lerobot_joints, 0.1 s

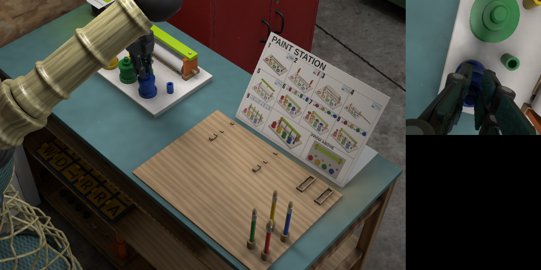R joints 124 17 43 110 -64 -50 -24, 668 -9 117, 1 -1 -100, 100 7 1, 15. Torso joints 617. Base. Camera -153 -1259 1407, 44 51 -73, 76 -65 0
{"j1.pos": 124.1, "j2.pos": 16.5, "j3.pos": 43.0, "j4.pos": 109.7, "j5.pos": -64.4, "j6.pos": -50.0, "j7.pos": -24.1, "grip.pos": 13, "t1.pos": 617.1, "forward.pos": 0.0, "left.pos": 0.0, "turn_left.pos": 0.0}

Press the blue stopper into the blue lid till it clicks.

{"j1.pos": 124.4, "j2.pos": 17.1, "j3.pos": 43.2, "j4.pos": 110.0, "j5.pos": -63.8, "j6.pos": -49.9, "j7.pos": -24.7, "grip.pos": 0, "t1.pos": 616.3, "forward.pos": 0.0, "left.pos": 0.1, "turn_left.pos": 0.0}
